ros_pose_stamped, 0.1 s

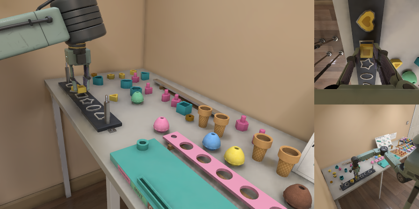R 691 222 59, 1 0 -100, 99 -14 1, 32. Base. Camera 332 -597 370, 64 65 -41, 73 -68 6
pose: {position: {x: 0.6907, y: 0.2221, z: 0.0591}, orientation: {x: 0.754, y: 0.657, z: 0.001, w: 0.003}}
gripper: {position: 0.0320}
base: {forward: 0.0000, left: 0.0000, turn_left: 0.000}

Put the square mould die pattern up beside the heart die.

pose: {position: {x: 0.6912, y: 0.2221, z: 0.0566}, orientation: {x: 0.753, y: 0.658, z: 0.001, w: 0.003}}
gripper: {position: 0.0000}
